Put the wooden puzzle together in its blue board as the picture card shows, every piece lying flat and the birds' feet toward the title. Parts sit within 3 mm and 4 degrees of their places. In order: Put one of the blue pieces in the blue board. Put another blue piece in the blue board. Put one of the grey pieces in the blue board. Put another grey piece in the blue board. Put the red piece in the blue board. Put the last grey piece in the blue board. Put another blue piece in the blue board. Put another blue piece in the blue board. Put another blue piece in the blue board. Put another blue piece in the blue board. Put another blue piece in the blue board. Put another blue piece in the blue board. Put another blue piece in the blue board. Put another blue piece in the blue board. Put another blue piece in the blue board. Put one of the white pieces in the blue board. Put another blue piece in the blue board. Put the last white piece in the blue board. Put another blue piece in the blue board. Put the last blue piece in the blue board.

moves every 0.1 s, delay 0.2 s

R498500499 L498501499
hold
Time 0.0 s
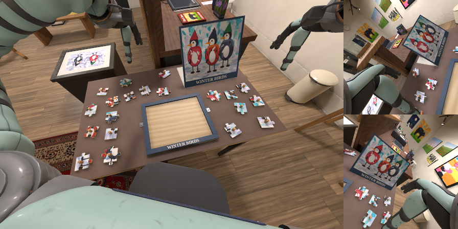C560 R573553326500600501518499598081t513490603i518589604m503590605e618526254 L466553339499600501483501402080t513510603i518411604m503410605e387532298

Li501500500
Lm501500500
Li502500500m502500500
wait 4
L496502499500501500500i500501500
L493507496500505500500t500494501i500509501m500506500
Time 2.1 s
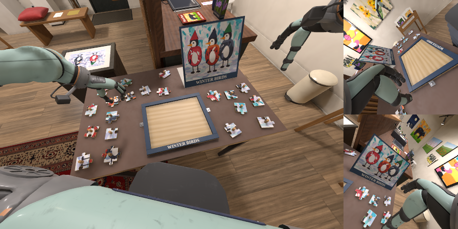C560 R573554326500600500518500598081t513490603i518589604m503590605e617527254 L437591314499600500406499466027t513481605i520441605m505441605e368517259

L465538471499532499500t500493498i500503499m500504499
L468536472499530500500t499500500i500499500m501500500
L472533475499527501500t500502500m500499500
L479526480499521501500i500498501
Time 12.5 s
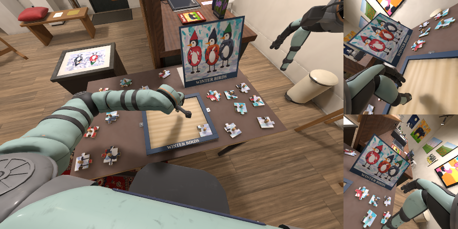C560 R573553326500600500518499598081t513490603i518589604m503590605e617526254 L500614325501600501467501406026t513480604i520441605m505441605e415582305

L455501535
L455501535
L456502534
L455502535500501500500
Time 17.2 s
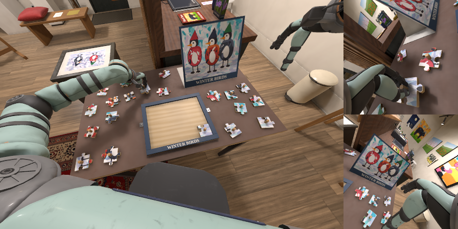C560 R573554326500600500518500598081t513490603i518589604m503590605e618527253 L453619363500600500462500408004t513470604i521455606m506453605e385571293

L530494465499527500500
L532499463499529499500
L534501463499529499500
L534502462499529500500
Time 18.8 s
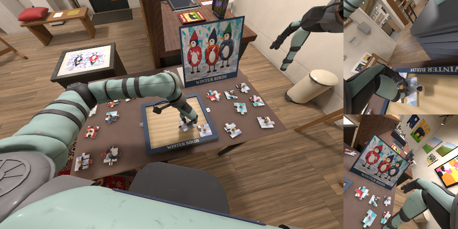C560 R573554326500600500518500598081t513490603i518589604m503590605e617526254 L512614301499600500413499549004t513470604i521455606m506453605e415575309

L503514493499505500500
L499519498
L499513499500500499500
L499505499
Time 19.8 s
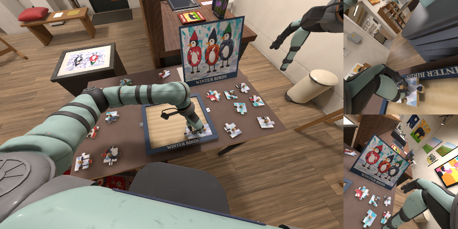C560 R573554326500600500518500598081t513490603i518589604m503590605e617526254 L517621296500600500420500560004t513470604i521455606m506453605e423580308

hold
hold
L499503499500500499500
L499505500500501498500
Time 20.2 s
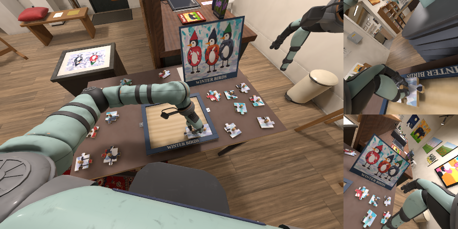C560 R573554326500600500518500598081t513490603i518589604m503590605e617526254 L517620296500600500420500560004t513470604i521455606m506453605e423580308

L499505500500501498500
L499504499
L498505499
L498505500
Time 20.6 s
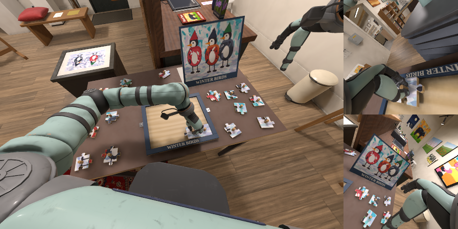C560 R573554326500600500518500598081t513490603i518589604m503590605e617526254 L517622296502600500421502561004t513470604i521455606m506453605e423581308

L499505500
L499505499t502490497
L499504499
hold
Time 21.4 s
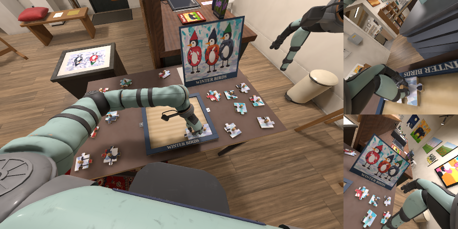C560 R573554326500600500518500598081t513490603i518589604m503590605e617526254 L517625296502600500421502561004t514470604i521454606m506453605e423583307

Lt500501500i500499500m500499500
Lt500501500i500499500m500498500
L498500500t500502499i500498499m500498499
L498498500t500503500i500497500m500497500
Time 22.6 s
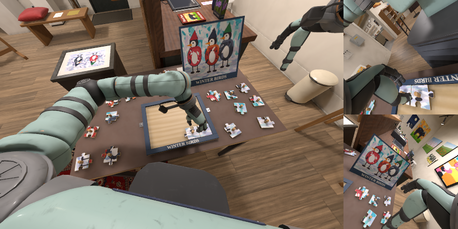C560 R573554326500600500518500598081t513490603i518589604m503590605e617526254 L517609296502600500421502561027t513480605i520441605m506441605e423574311

hold
hold
Le514492505
Le513480509
Le513471510
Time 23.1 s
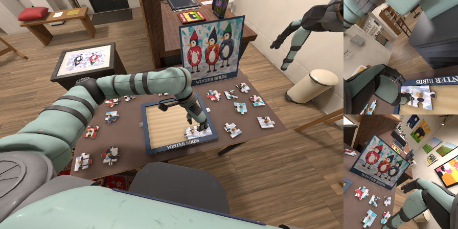C560 R573553326500600500518500598081t513490603i518589604m503590605e617526254 L517607296502600500421502561027t513481605i520441605m506441605e423573312

Le514470510
hold
hold
hold
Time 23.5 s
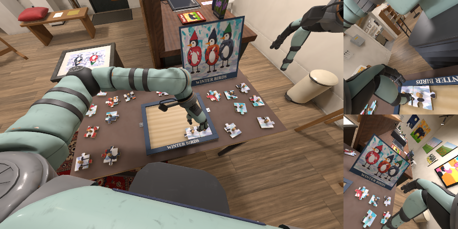C560 R573553326500600501518499598081t513490603i518589604m503590605e617526254 L517607296502600500421502561027t513481605i520441605m506441605e423562315

hold
L489501499
L478502498500502500500
L465504497500504500500
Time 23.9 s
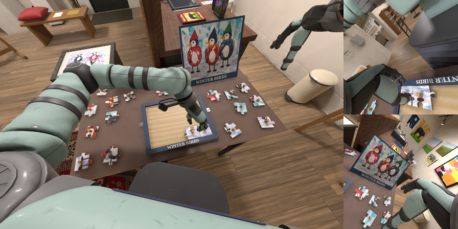C560 R573553326500600500518500598081t513490603i518589604m503590605e617526254 L516607296502600500421502561027t513481605i520441605m506441605e422561315

L453505496500505500500
L445505494500506500500
L441506492500507501500
L440507490500508501500
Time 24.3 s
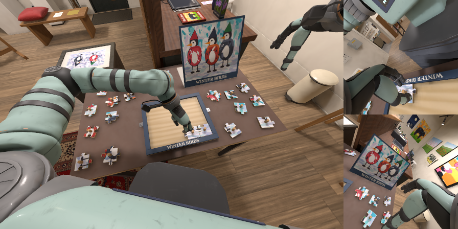C560 R573553326500600500518500598081t513490603i518589604m503590605e617526253 L500608294502600500424502565027t513481605i520441605m506441605e409561311

L440506488500508501500
L440506487499507501500
L440507485499507501500
L441507484499508501500e473480473
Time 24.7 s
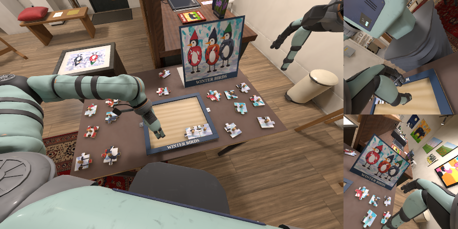C560 R573553326500600500518500598081t513490603i518589604m503590605e618526253 L474610290502600501432501573027t513481605i520441605m506441605e388558299

L441506482499507501500
L441506480500507501500
L443507479500507501500
L448507479499507501500
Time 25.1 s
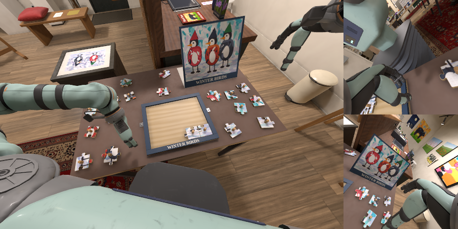C560 R573553326500600500518500598081t513490603i518589604m503590605e618527254 L449613282502600501440500580027t513481605i520441605m506441605e371547281

L454506480499506501500
L465504485499505501500
L477503491
L488503496
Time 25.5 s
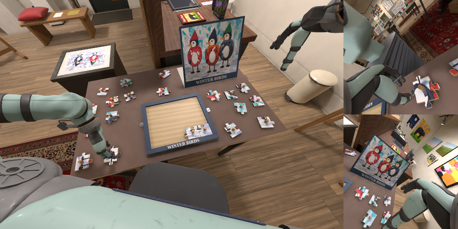C560 R573553326500600500518500598081t513490603i518589604m503590605e618527254 L429615274501600500448500585027t513481605i520441605m506441605e365533265

L495502498500501501500
hold
hold
hold
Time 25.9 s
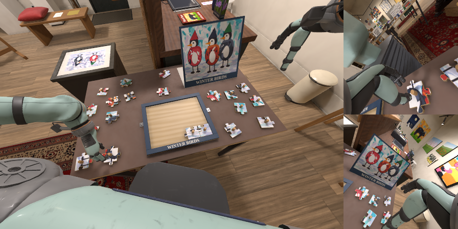C560 R573554326500600500518500598081t513490603i518589604m503590605e618527254 L425615272500600500450500587027t513481605i520441605m506441605e365529262

hold
hold
L498502499
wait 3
L498516500
L498529500
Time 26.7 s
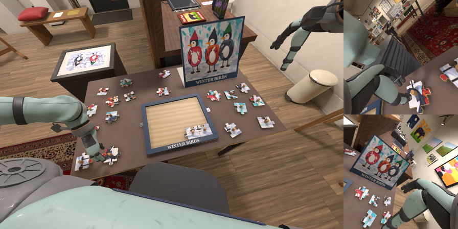C560 R573554326500600500518500598081t513490603i518589604m503590605e618527254 L425615272500600500450500587027t513481605i520441605m506441605e365529262

L499527500500499499500
L499519500
L498510499500500500500
L498504499
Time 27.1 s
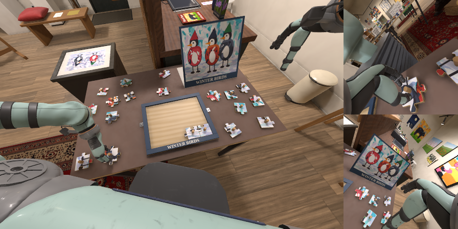C560 R573554326500600500518500598081t513490603i518589604m503590605e618527254 L425625272500600500449500586027t513481605i520441605m506441605e364538265

hold
hold
Lt500497500i500503500m500503500
Lt500494500i500505500m500506500
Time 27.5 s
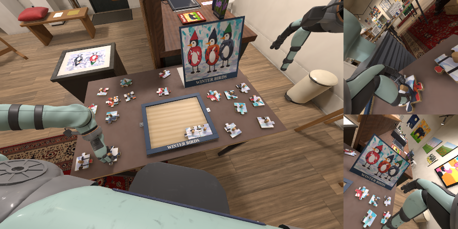C560 R573554326500600500518500598081t513490603i518589604m503590605e618527254 L425626272500600500450500586027t513481605i520441605m506441605e364539266

Li500505500
Lt500495500i500505500m500506500
Lt500496500i500505500m500506500
Lt500496500i500505500m500506500
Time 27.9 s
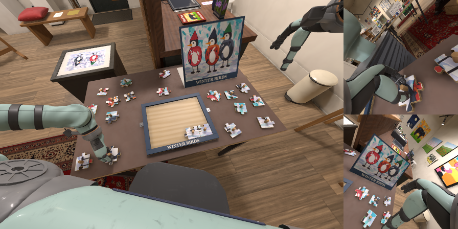C560 R573554326500600500518500598081t513490603i518589604m503590605e618527254 L425626272500600500450500586016t513475605i520446605m506447606e364539266

Lt500495500i500506500m499506500
Lt500495500i500506500m499506500
Lt499500500i500506500m500501499
Lt500496499i499502499m500503498
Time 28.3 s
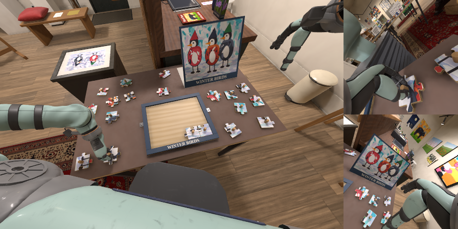C560 R573554326500600500518500598081t513490603i518589604m503590605e618527254 L425626272500600500450500586007t513472605i520452606m505453606e364539266

Lt500491497i499502498m500504497
Lt501489496i499502498m500505498
Lt501491497m500504498
Lt500493498
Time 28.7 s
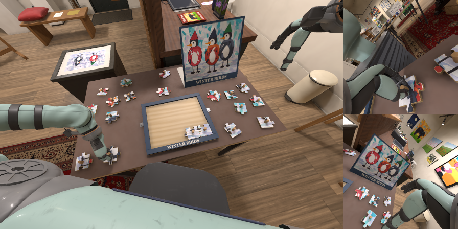C560 R573554326500600500518500598081t513490603i518589604m503590605e618527254 L425626272500600500450500586005t513471605i520453605m505454606e364539266

Lm499505498
Li499504499
hold
hold
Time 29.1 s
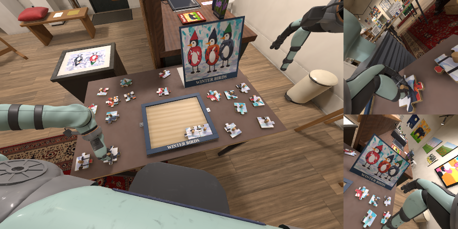C560 R573554326500600500518500598081t513490603i518589604m503590605e618527254 L425626272500600500450500586005t513471605i520453605m505454606e364539266

L498500499
L498498499
L498493500
L500488500
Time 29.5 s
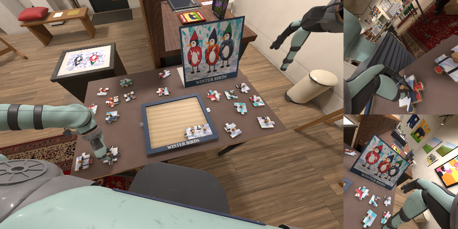C560 R573554326500600500518500598081t513490603i518589604m503590605e618527254 L425626272500600500450500586004t513471605i520453605m505454606e364538266

L506481503
L515476507
L529481513t500491497
L540489517500499499500t500490497
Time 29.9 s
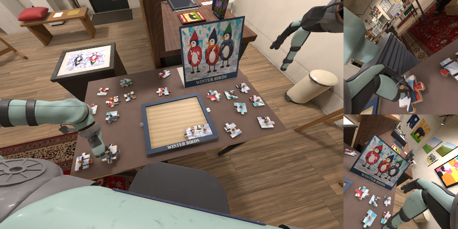C560 R573553326500600500518500598081t513490603i518589604m503590605e618527254 L428619273500600500450500586004t513471605i520453605m505454606e364535265

L547495521500498499500t500489497i499504498m500505498e523539551
L551499522i499505498
L553501523500499500500t500490497
L554501523
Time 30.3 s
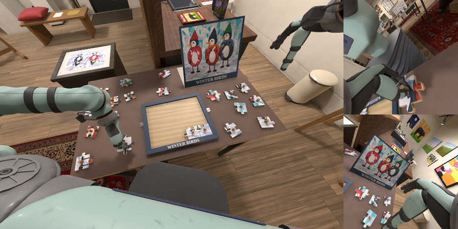C560 R573553326500600500518500598081t513490603i518589604m503590605e618527254 L447614282500600500448500586004t513470605i520453605m505454606e369544277

L554501522501498499500
L553502522
L553502523
L554501523500499499500
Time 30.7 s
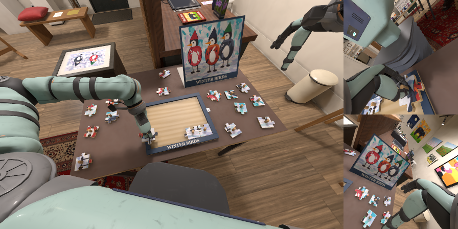C560 R573553326500600500518500598081t513490603i518589604m503590605e618526253 L471613292499600500447500585004t513470605i520453605m505454606e385558297

L554501522500498499500
L553502522501498499500
L549501521
L542501518501499499500
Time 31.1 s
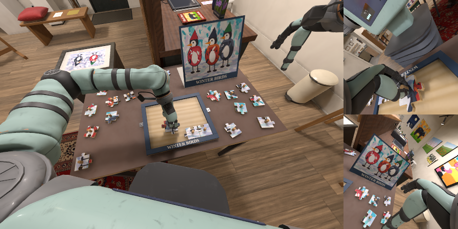C560 R573553326500600500518500598081t513490603i518589604m503590605e617526253 L495613302499600499446500584004t513470605i520453605m505454606e407563310

L531505513
L519509508501499499500
L508515504
L500520500
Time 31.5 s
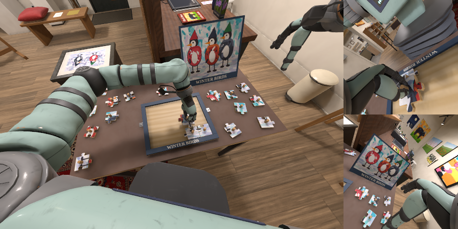C560 R573553326500600500518500598081t513490603i518589604m503590605e617526253 L512614309499600499445500583004t513470605i520453605m505454606e426565314

L498514499
hold
hold
hold
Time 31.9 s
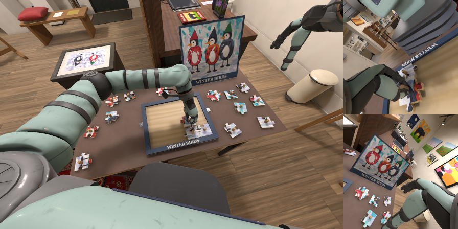C560 R573553326500600500518500598081t513490603i518589604m503590605e617526253 L514620310500600500444500583004t513470605i520453605m505454606e430569314

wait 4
L498502501500498497500e510499501
L498504502500497494500
L498504500
L498504499
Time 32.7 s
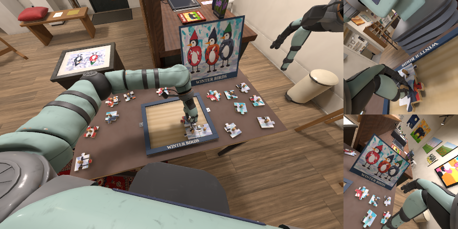C560 R573553326500600500518500598081t513490603i518589604m503590605e617526253 L513621310501600500443501582004t513470605i520453605m505454606e428569314

L499505499
L499505499
L499505498
L499506498
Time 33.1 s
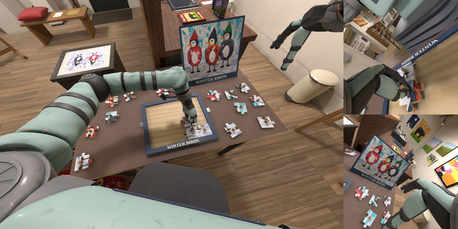C560 R573553326500600500518500598081t513490603i518589604m503590605e617526253 L514622311505600500442503582004t513470605i520453605m505454606e427570313

hold
hold
hold
Lt500495498i499502499m500503498
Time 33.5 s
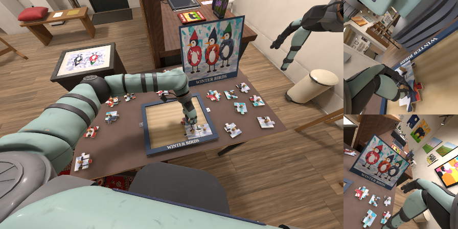C560 R573553326500600500518500598081t513490603i518589604m503590605e617526253 L514624310505600500442503582004t513470605i520453605m505454606e427572313

L498501500500499499500t501500500i500501500m500501500
Lt500501500i500499500m500499500
Lt500501500i500498500m500498500
L499500499t500502500i500497500m500497500
L499497499t500502500i500497500m500497500
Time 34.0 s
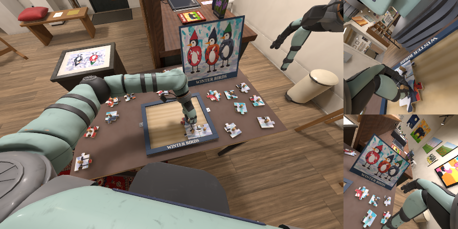C560 R573553326500600500518500598081t513490603i518589604m503590605e617526253 L514624311506600500442503581006t513472605i521453606m505453606e427572312

L499489499t500508500i500492500m500491500
L497482499i500491500m500490499
L490478503500496500500m500493499
L482479508499490501500
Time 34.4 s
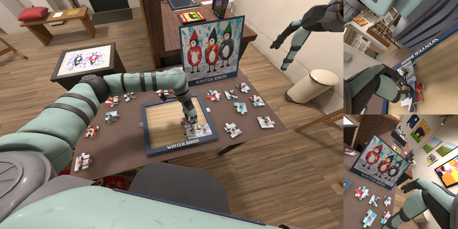C560 R573553326500600500518500598081t513490603i518589604m503590605e617526253 L514622311506600500442503581014t513475605i521448605m505448606e427570313

L470488515499483501500
L459497521499477500500
L451500524498473500500
L448501526498470501500i499500500
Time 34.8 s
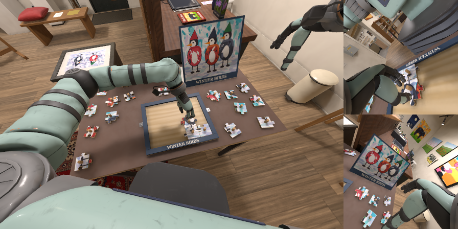C560 R573553326500600500518500598081t513490603i518589604m503590605e617526254 L506613314504600500430503571026t513480605i521441605m505441605e416565313

L448502526499469501500
L448501526499470501500e468484483
L448501526499470501500
L448501527499469501500
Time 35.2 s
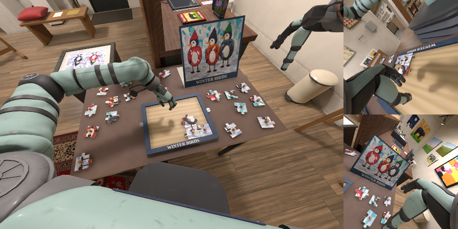C560 R573553326500600500518500598081t513490603i518589604m503590605e618526253 L484613326504600500406503533027t513480605i520441605m505441605e394561303

L448501527499470501500
L447502527499470501500
L447502527500469501500
L447501526500470502500
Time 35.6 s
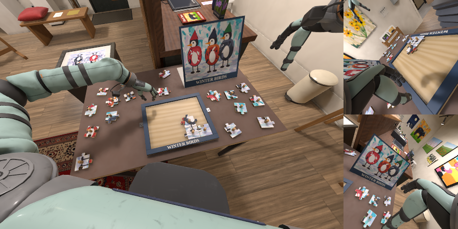C560 R573553326500600500518500598081t513490603i518589604m503590605e618527253 L462613338502600500401502487027t513480605i520441605m505441605e380554292

L451501524500472502500
L457502521500476501500
L468504516500483501500
L479506510500489501500
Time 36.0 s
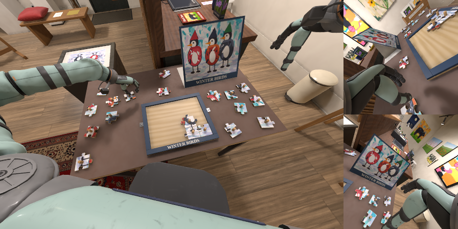C560 R573553326500600500518500598081t513490603i518589604m503590605e618527253 L440613350500600500417500444027t513480605i520441605m505441605e373548284

L489505504500494500500
L495503501
hold
hold
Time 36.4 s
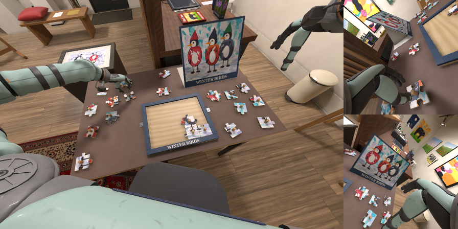C560 R573553326500600500518500598081t513490603i518589604m503590605e618527253 L430615354500600500430500429027t513480605i520441605m505441605e372547282

L498516500500501500500e506504509
L498529500
L498527501
L498520501
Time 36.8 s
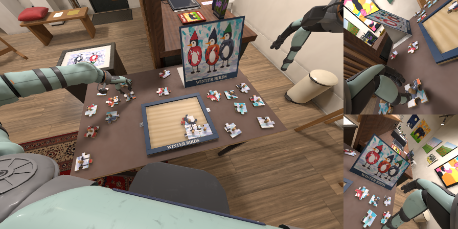C560 R573553326500600500518499598081t513490603i518589604m503590605e618526254 L430619355500600500430500429027t513480605i520441605m505441605e372548283

L498511500
hold
hold
L497501500
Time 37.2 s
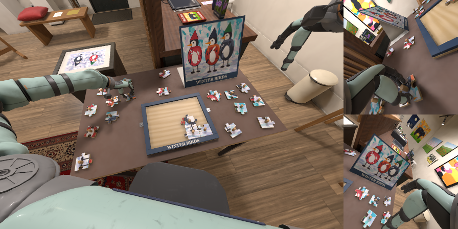C560 R573553326500600500518500598081t513490603i518589604m503590605e618526253 L430626354500600500429500429027t513480605i520441605m505441605e373553284

Lt500496500i500503500m500503500
Lt500494500i500505500m500505500
Lt500494500i500505500
Lt500495500i500506500m500505500
Lt500495500i500506500m500505500
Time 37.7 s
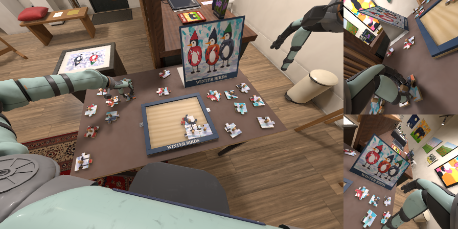C560 R573553326500600500518500598081t513490603i518589604m503590605e618526253 L430626354500600500429500429021t513477605i520444606m505444605e373553284

Lt500495500i500506500m500505500
Lt500495500i500506500m500505500
Lt499494500i500506500m500505500
Lt500497499i500502499m500501499
